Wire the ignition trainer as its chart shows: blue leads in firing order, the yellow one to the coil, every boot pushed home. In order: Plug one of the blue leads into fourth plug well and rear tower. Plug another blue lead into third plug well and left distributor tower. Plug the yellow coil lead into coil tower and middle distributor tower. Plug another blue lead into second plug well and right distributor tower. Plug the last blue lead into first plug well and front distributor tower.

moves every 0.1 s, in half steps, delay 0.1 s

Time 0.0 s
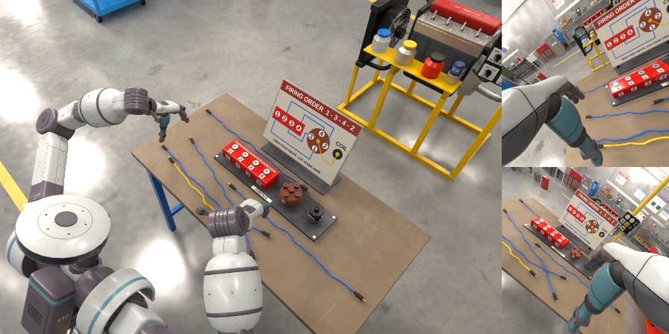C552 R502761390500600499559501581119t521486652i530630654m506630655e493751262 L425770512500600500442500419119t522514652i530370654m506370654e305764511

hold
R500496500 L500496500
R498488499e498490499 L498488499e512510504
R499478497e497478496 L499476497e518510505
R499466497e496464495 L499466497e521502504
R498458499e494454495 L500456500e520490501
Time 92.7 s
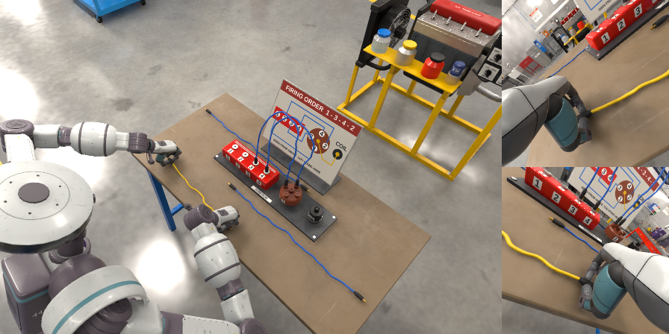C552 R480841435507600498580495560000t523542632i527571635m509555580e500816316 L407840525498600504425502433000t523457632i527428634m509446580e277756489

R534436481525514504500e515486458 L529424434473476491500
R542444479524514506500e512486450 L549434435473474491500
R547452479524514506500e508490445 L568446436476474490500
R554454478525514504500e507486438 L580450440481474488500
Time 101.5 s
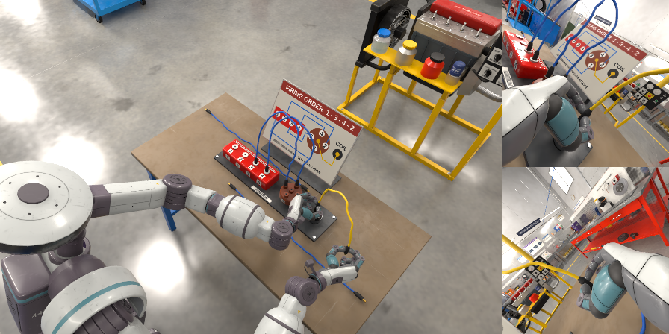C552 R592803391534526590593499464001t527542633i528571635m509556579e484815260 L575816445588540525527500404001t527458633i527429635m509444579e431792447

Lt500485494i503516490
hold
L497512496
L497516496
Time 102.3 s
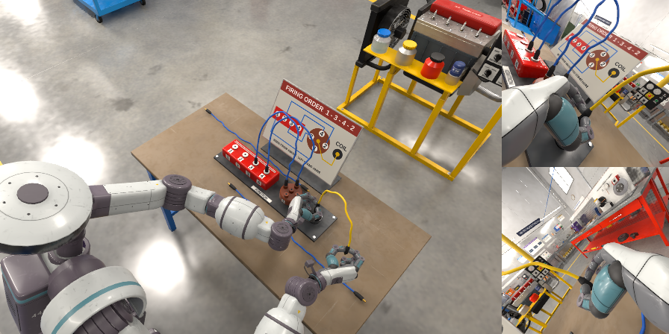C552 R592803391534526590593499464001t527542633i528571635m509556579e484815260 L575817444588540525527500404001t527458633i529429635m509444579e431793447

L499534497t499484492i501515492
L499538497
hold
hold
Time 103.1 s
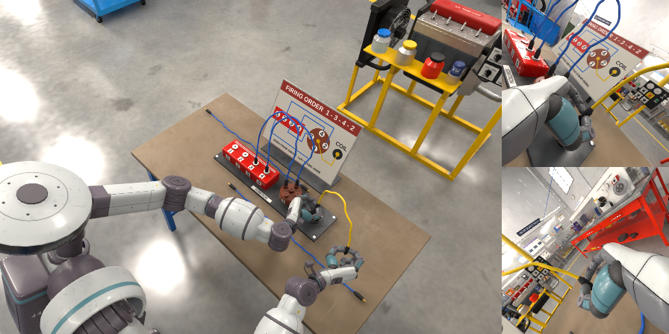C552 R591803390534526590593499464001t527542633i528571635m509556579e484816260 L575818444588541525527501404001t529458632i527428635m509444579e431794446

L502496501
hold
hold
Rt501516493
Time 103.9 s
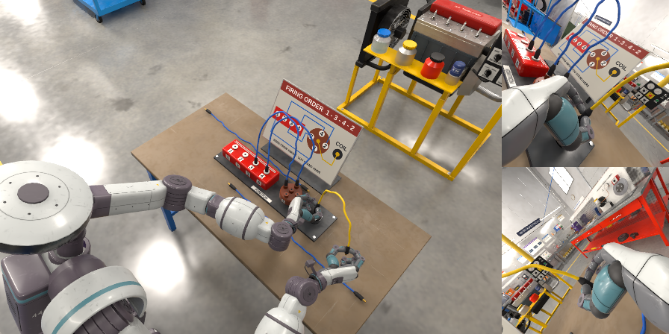C552 R592802391534526590593499464001t525542633i528571635m509556579e484815260 L575818444588541525528500404001t528458633i527428636m509444579e430793446

hold
Lt500500499i500499499
Lt500501500i500499500
Lt500505500i499495499m500500501
Lt498510501i498490499m500501506
Lt497509501i499492499m500500507
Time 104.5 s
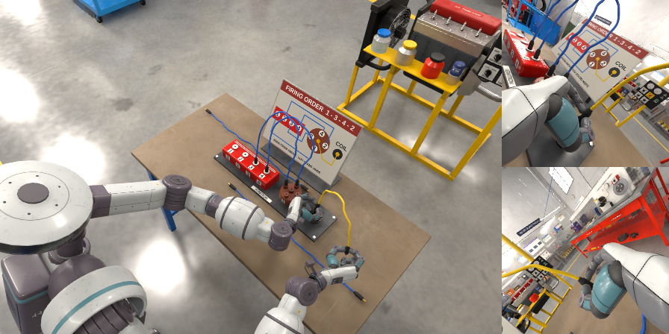C552 R592803391534526590593499464001t525542633i528571635m509556579e484815260 L575818444588541525527500404006t528461633i527425636m509444579e430793446

Lt497504500m500500507
Lt498499500i500499500m500500507
Lm500501506
Lm500501505
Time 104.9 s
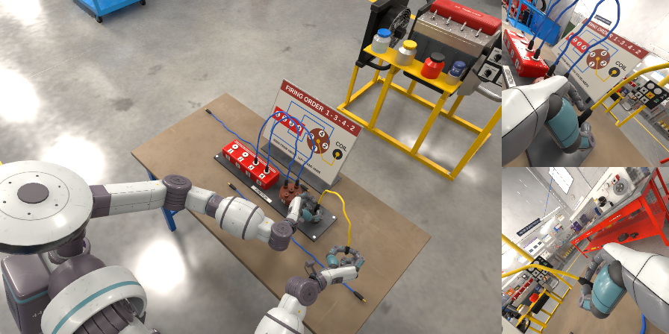C552 R592803391534526590593499464001t525542633i528571635m509556579e484815260 L575818444588541525527500404017t525468633i526417635m509445587e430793446

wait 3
Lm500500501
hold
L488498496
L466492487
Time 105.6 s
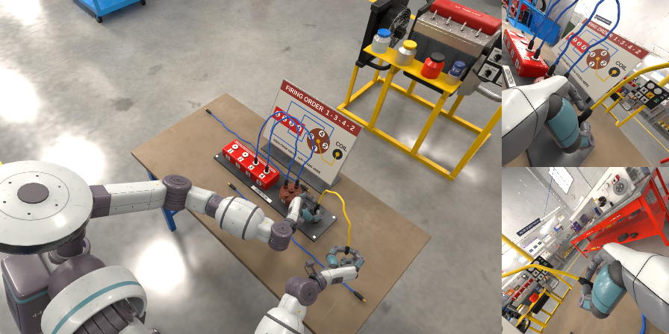C552 R592803391534526590593499464001t525542633i528571635m509556579e484815260 L575818444588541525527500404015t524467633i526417635m509446593e430793446

L441488479501502503500e457538523
L422484476503506508500e444542534
L406480481503512513500e433530556
L395472494505514516500e427508577
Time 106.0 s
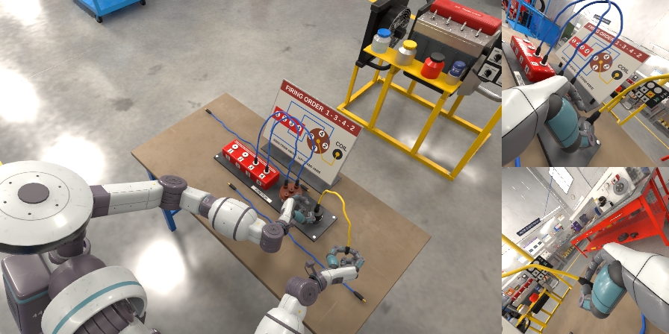C552 R592803391534526590594500465001t525542633i528571635m509556579e484815260 L565816441587543524526501403015t524467633i526417635m509446593e423799451

L389472511506516519500e420496587
L388472522505516521500e415490587
R491500513 L391470534503516520500e411482587
R474500538500496500500 L392470539503516517500e408476583
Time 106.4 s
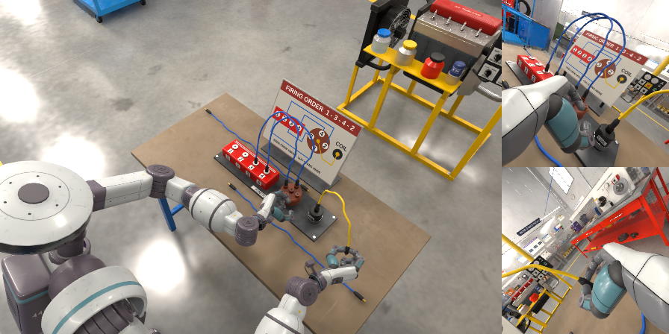C552 R592803391534526590594499465001t525542633i528571635m509556579e484815260 L544811441584552516515507401015t524467633i526417635m509446593e408799467

R454500564500490500500 L393470547503514517500e405472582
R442500583499486502500 L393472551504514518500e403468576
R435498593499486502500 L394474554504514518500e398462572
R433498596500484500500 L396476555504514518500e393458569
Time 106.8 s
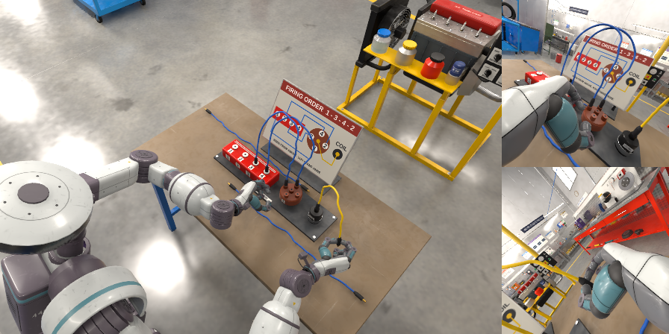C552 R584803401529526592595500470001t525542633i528571635m509556579e485818265 L522806449578561510504511401015t524467633i526417635m509446593e390794483

R433500596500484500500 L397478557503514520500e390454563
R434504594500484500500 L399482558503516520500e385450558
R434506594500484500500 L399486558503516520500e379444553
R434516594500482500500t504516492 L397494557504518522500e374442546
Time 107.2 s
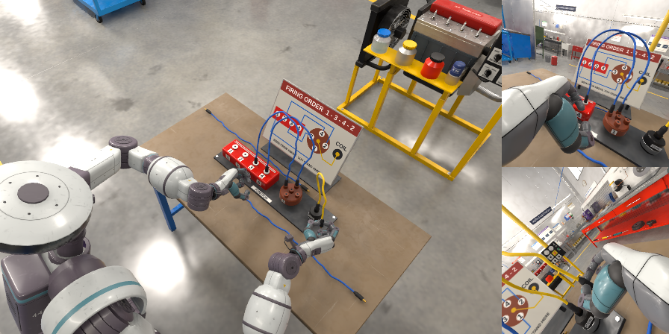C552 R571802421520526594598500480001t525542633i528571635m509556579e486821276 L502802460571570505493513401015t524467633i526417635m509446593e368786496

R442522583500482500500 L407500551503518521500e383446535
R456526565500484500500 L424508540503514517500e403458523
R473526540500490500500 L450512524501510512500e436474512
R489512517 L477506511
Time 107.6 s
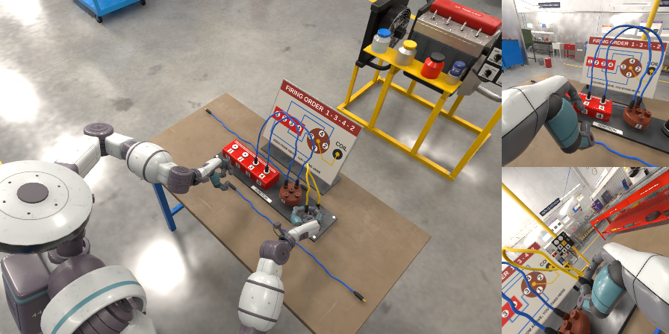C552 R558806437509526596600500491001t526542633i528571635m509556579e486824285 L483802470561579499481514403015t524467633i526417635m509446593e346776503

R498506504
hold
hold
hold
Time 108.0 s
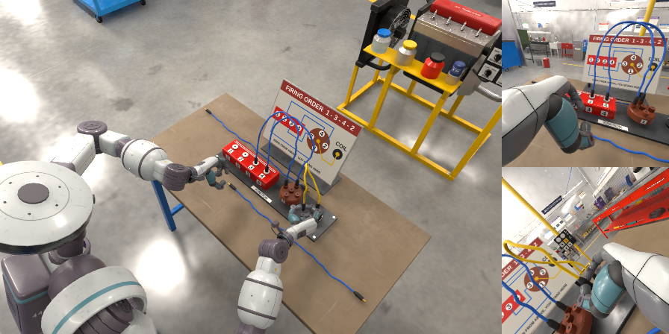C552 R557808440507526596600500493001t526542633i528571635m509556579e486825287 L480803471559580498478514403015t524467633i526417635m509446593e341774504

hold
L499500502502500501500
L498500504
hold
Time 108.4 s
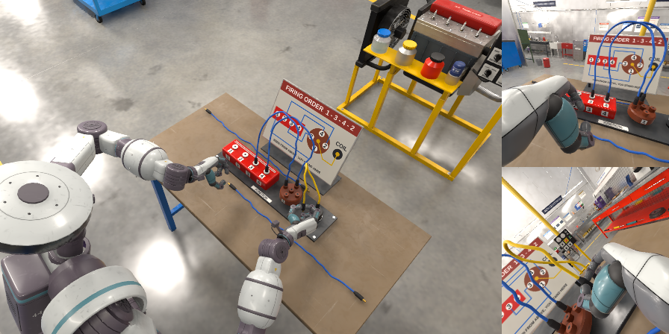C552 R557808440507526596600500493001t526542633i528571635m509556579e486825286 L480803472559581498478514403015t524467633i526417635m509446593e341774504

hold
hold
hold
hold
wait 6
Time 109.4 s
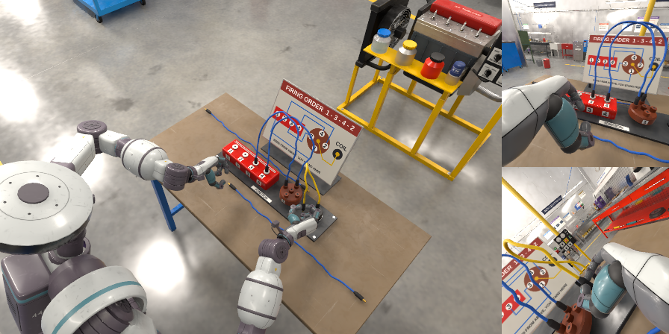C552 R557808440507526596600500493001t526542633i528571635m509556579e486825286 L479803472559581499478515404015t524467633i526417635m509446593e341774504

hold
hold
hold
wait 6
R496500503
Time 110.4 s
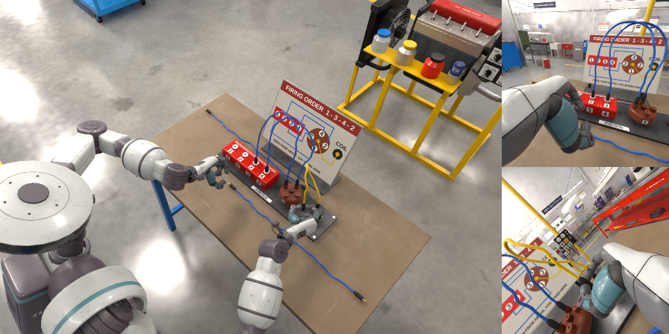C552 R557808440507526596600500493001t526542633i528571635m509556579e486825286 L479803472559581499478515404015t524467633i526417635m509446593e341774504

R478502516497498501500
R460504534495498502500
R458506552493500501500
R466508566493500501500e495516563
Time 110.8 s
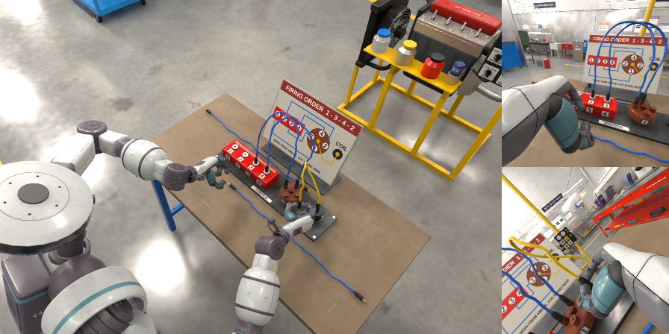C552 R552808444506528596600500494001t526542633i528571635m509556579e485826289 L479803472559581499478515404015t524467633i526417635m509446593e341774504

R478512574493500501500e501510572 L500500500
R488512577e505506574
R494514578495500502500e504502576
R499514576493500501500e504500576
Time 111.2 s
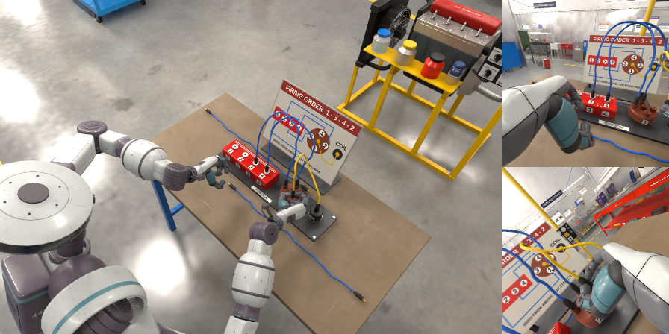C552 R548811458506532595600500493001t526542633i528571635m509556579e485829302 L479803472559581499478515404015t524467633i526417635m509446593e341774504

R500512570493500501500e505496570
R501514559494500499500
R502508537496500500500
hold
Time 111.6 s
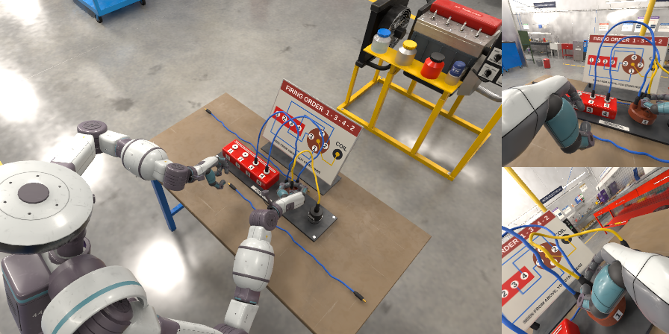C552 R548814472506536593600500494001t526542633i528571634m509556579e486828316 L479803472559581499478515404015t524467633i526417635m509446593e341774504

hold
hold
hold
hold
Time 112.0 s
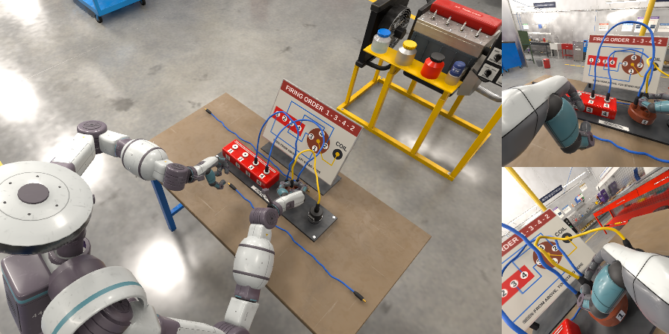C552 R548814472506536593600500494001t526542633i528571634m509556579e486828318 L479803472559581499478515404015t524467633i526417635m509446593e341774504

hold
hold
hold
hold
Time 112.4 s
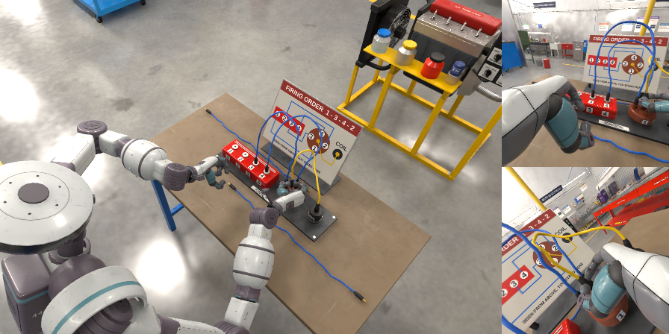C552 R548814472506536593600500494001t526542633i528571634m509556579e486828318 L479803472559581499478514404015t524467633i526417635m509446593e341774504

hold
hold
hold
hold
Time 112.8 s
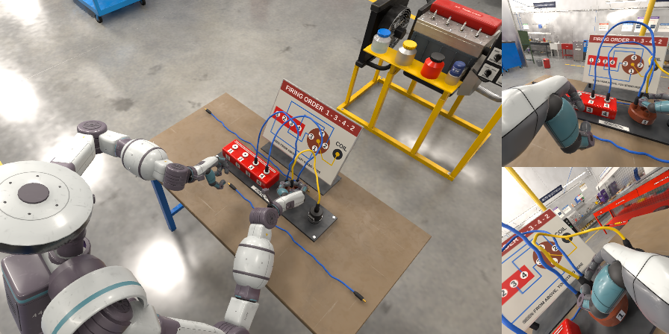C552 R548814472506536593600501494001t526542633i528571634m509556579e486828318 L479803472559581499478514404015t524467633i526417635m509446593e341774504

hold
hold
hold
hold
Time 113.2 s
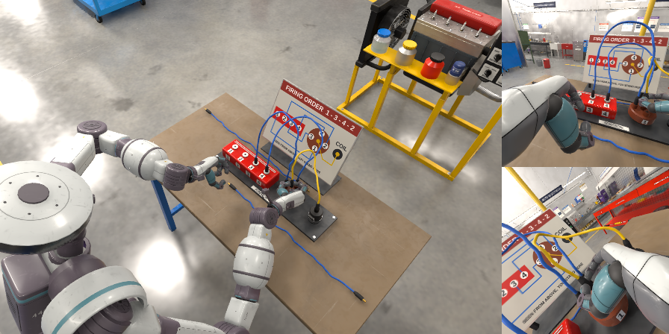C552 R548814472506536593600501494001t526542633i528571634m509556579e486828318 L479803472559581499478515404015t524467633i526417635m509446593e341774504

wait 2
R502502501
R503506504501500498500
R503508504
R501510503t502516492
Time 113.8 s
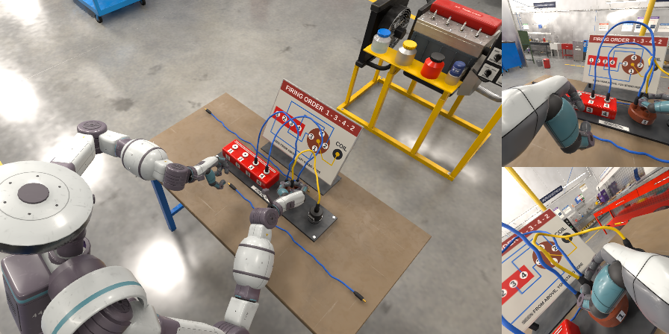C552 R549815472506536593600500493001t526542633i528571634m509556579e486828318 L479803472559581499478515404015t524467633i526417635m509446593e341774504

R502506501
R502506501
R499506502
R495506502
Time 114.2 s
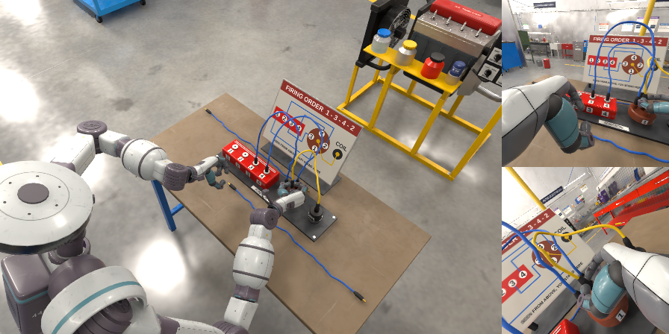C552 R549816473506536593600500494001t526542633i528571634m509556579e485829319 L479803472559581499478515404015t524467633i526417635m509446593e341774504

R497506501
R502504501497500501500
R503506499490500502500
R502506496481500502500
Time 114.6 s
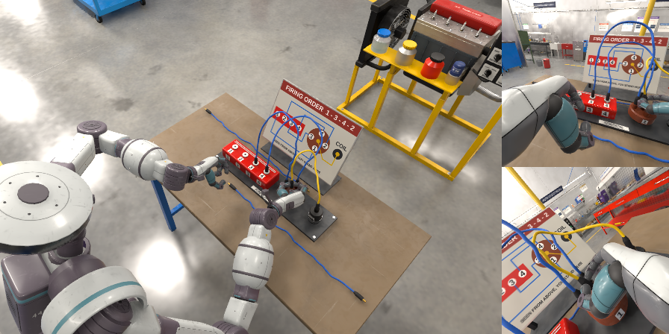C552 R549816473506537593600500493001t526542633i529571634m509556579e485829319 L479803472559581499478515404015t524467633i526417635m509446593e341774504

R501506494472500502500e540468500
R502506492468500502500
R502506492470500502500
R500506491477500502500
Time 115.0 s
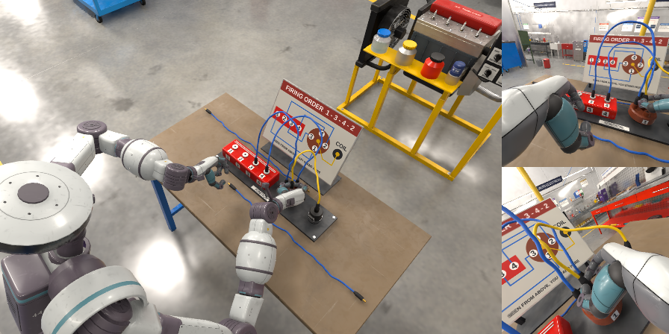C552 R549817472506552585600499493001t526542633i529571635m509556579e491824320 L479803472559581499478514404015t524467633i526417635m509446593e341774504

R499506493486500502500
hold
hold
hold
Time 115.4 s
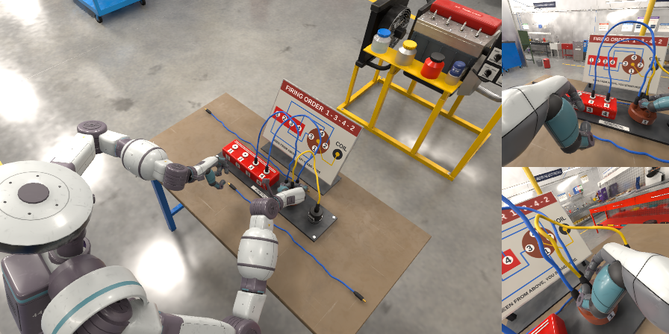C552 R549817471506559581600500493001t527542633i529571635m509556579e494821321 L479803472559581499478514404015t524467633i526417635m509446593e341774504

hold
hold
hold
R497510492
R497514487
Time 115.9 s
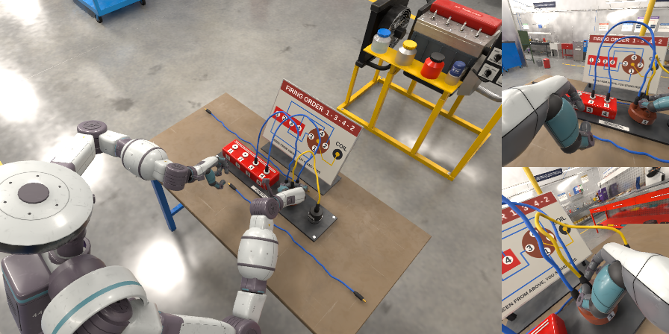C552 R549817471506559581600500493001t527542633i529571635m509556579e494821321 L479803472559581499478514404015t524467633i526417635m509446593e341774504

R497520487
R497522492
R497526496t500516492
R496530498
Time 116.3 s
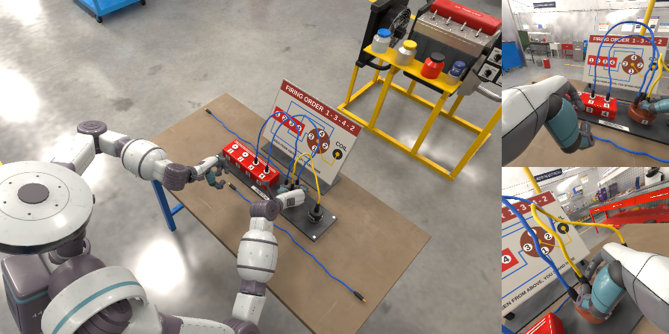C552 R549818469506559581600499493001t528542633i529572635m509556579e494822320 L479803472559581499478515404015t524467633i526417635m509446593e341774504

R498534499t498517492i501484492e497502492
R498534499
hold
hold
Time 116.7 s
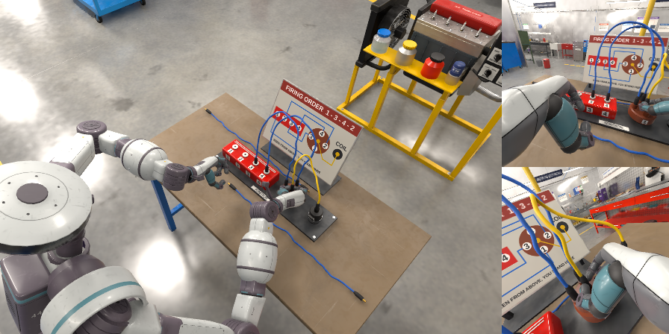C552 R549820469506558581600499493002t528541633i527572635m509556579e494821319 L479803472559581499478515404015t524467633i526417635m509446593e341774504

R498522499
R497512501
R499504502
R499496502
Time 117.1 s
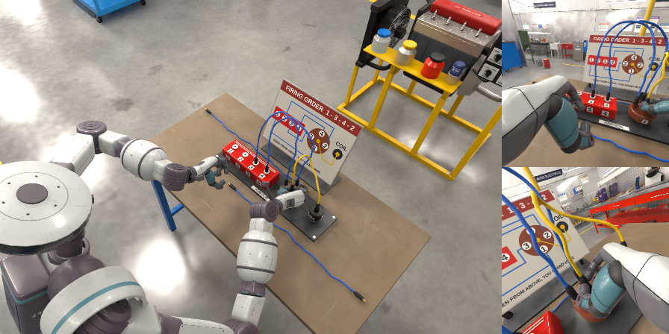C552 R549820469506559581600499493002t528542633i527572635m509556579e494821319 L479803472559581499478514404015t524467633i526417635m509446593e341774504

R499494502
hold
hold
hold
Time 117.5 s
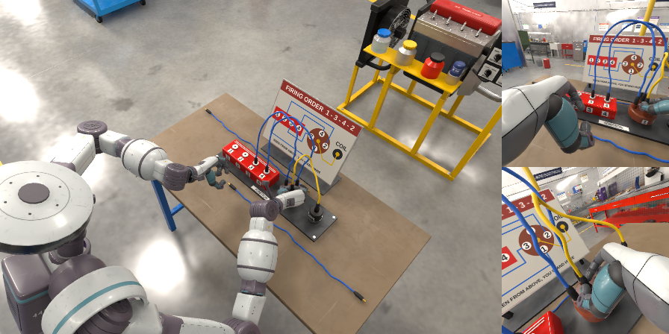C552 R549819470506559580600500493001t526542634i527572636m509556579e494821320 L480803472559581499478515404015t524467633i526417635m509446593e341774504

R500498500
hold
hold
hold
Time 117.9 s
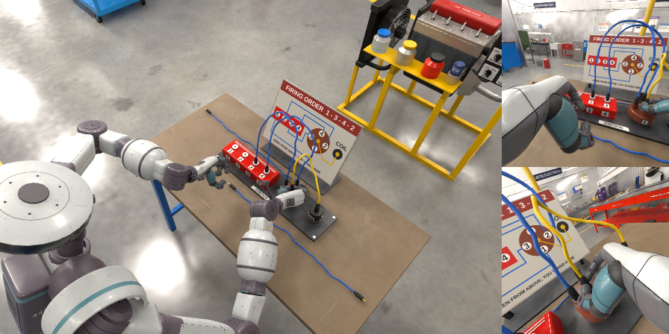C552 R549819470506559580600500493001t526542634i527572636m509556579e494821320 L480803472559581499478515404015t524467633i526417635m509446593e341774504

hold
hold
Rt501510495i502490494 L498502504501502503500
Rt500502499i500498499 L499504506502504505500
Rt500499500i500501500 L501506512503504508500
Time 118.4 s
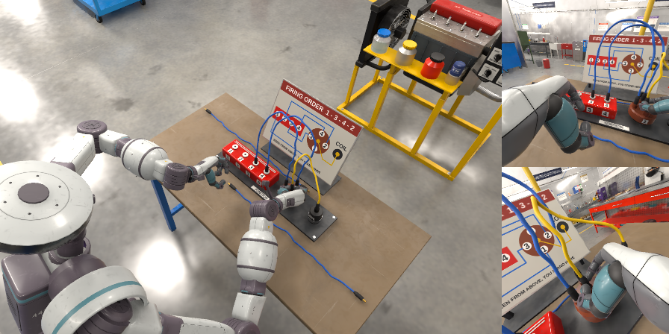C552 R549819470506559580600500493002t526542634i527572636m509556579e494821320 L479803472558581499477515404015t524467633i526417635m509446593e341774504

L501508512503506508500
Rt500499500i500501500 L501510512503508511500
Rt501499500i500501500 L500512513503510511500
Rt501496500i500504500 L502512514504510513500
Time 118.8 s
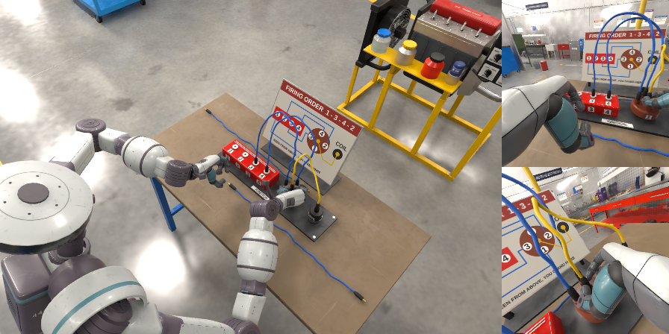C552 R549819470506559580600500493004t525540634i527574637m509556579e494821320 L479805475553585498472515405015t524467633i526417635m509446593e341772504

R499502497t500492500i499509499m500499506 L502512514504510513500
R496494478t499492500i499509499m500498509 L503512513504510513500
R492486453498498499500t498496499i499506499m500498509 L502514514505508512500
R491482430491492495500t499500499i500502499m500500508e523480429 L502514514505508512500
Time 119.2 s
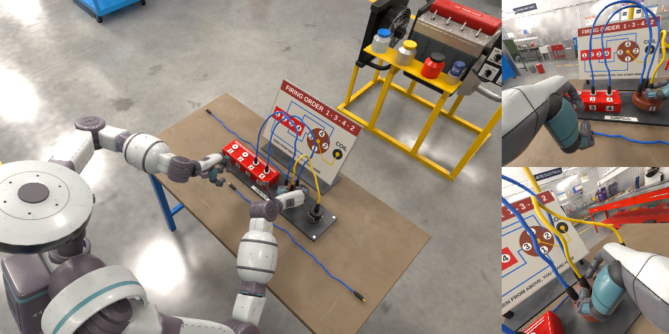C552 R548818467506559580600500493015t525532634i526583636m509554586e494821319 L479808478545589497464515408015t524467633i526417635m509446593e341770505

R493484418483486494500e537462414 L502514514505510512500
R507488407475480492500m500501504e549444404 L502516514504510513500
R520494403471478490500e551434400 L502520514504508513500
R537496400470476489500e550424398 L502520514504508513500
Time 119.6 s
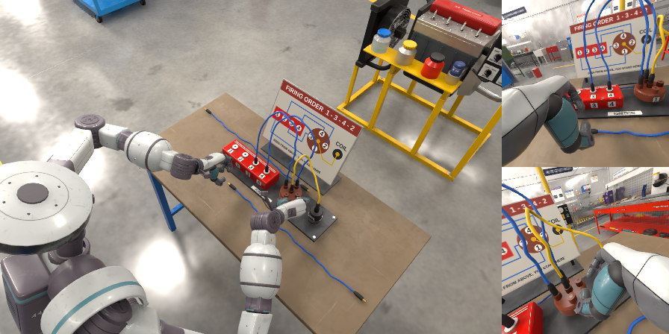C552 R547816450502569573600494503015t525533633i526583635m509554592e499815303 L479811480537593498457515411015t524467633i526417635m509446593e341768506

R547498398471478490500e544420401 L503518517504510513500
R556502398473478491500i500499500e537418405 L502518514504510513500
R560506400475480492500e530420410 L502518514505510512500
R563506402475480492500 L502522514505510512500e510488503
